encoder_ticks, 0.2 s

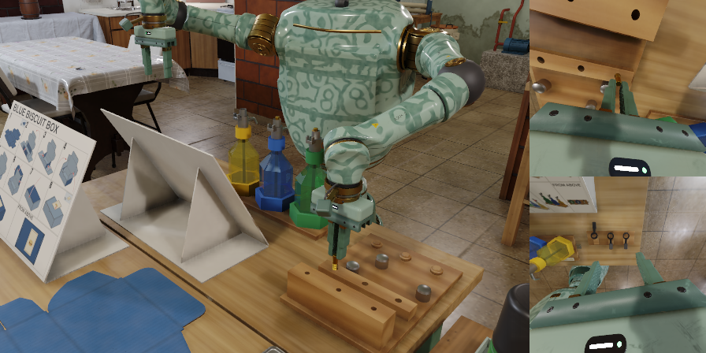R joints 144 81 -112 115 154 -134 85, 393 -408 306, 1 0 -100, 0 -100 0, 62. L joints 101 31 -112 67 123 -83 46, 613 247 73, 1 0 -100, -21 -98 0, 9. Torso joints 264. Base. Camera 1355 536 590, -77 -48 -42, -53 85 1
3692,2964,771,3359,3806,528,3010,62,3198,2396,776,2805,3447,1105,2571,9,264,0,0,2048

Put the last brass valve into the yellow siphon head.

3691,2965,770,3359,3805,528,3010,62,3199,2396,776,2804,3449,1105,2570,0,264,0,0,2048
